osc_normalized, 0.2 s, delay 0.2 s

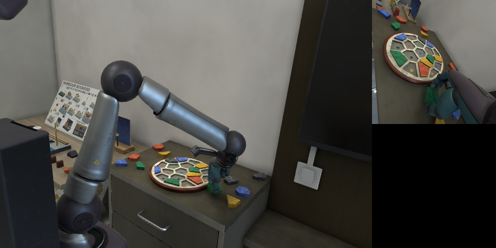R 448 -217 40, 0 0 -100, 85 53 0, 38, tips 15 18 124, 24 71 125, 6 71 125, -10 40 58, -21 40 53. Base. Camera -351 -512 548, 84 44 -32, 48 -87 6

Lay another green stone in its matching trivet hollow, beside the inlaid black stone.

[0.321, 0.073, 0.025, -0.005, -0.021, -0.246, 0.51, 0.000, 0.000, 0.000, 0.000, 0.000, 0.000, 0.000, 0.000, 0.000, 0.000, 0.000, 0.000, -0.003, 0.006, -0.011, 0.000, 0.000, 0.000]
